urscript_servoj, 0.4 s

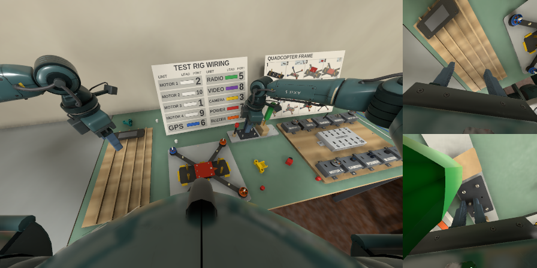R joints 92 33 -111 75 -83 71 -50, 549 -212 29, 0 0 -100, -100 0 0, 17. L joints 117 68 -115 122 -82 85 16, 376 286 149, 1 0 -100, -58 -81 0, 68. Torso joints 372. Base. Head 0 48. Camera 108 0 478, 67 0 -74, 0 -100 0
servoj([1.6114, 0.5786, -1.9375, 1.3151, -1.4450, 1.2463, -0.8654]) # right
rq_move(216) # right
servoj([2.0402, 1.1800, -2.0045, 2.1289, -1.4269, 1.4782, 0.2832]) # left
rq_move(98) # left
set_torso([0.372])
set_base([0.000, 0.000, 0.0000])
set_head([0.0009, 0.8366])

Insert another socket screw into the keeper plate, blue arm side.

servoj([1.6101, 0.5798, -1.9382, 1.3157, -1.4462, 1.2447, -0.8655]) # right
rq_move(255) # right
set_base([0.000, 0.000, -0.0003])
